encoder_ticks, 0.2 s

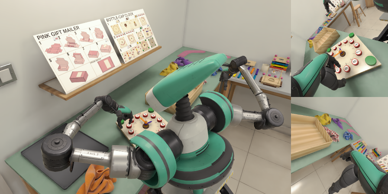R joints 125 139 -68 126 -101 95 -151, 224 -587 206, 1 2 -100, 65 -76 -1, 96, tips 15 -12 123, 21 106 124, 4 106 125, -13 107 122, -28 104 102. L joints 123 53 -101 118 121 -55 -35, 430 49 110, 0 0 -100, 4 100 -1, 24, tips 15 -20 124, 15 -75 125, 6 -43 74, -10 -40 66, -21 -39 59. Torso joints 136. Base. Camera -239 528 824, 61 -57 -55, -68 -73 1
3474,3626,1271,3479,894,3128,335,96,15,-12,123,21,106,124,4,106,125,-13,107,122,-28,104,102,3449,2647,895,3391,3426,1417,1647,24,15,-20,124,15,-75,125,6,-43,74,-10,-40,66,-21,-39,59,136,0,0,2048

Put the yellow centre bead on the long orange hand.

3473,3626,1270,3480,893,3127,336,96,15,-12,123,21,106,124,4,106,125,-13,107,122,-28,104,102,3441,2753,884,3387,3442,1372,1561,24,15,-21,124,15,-72,125,6,-44,75,-10,-40,66,-21,-39,60,136,0,0,2048
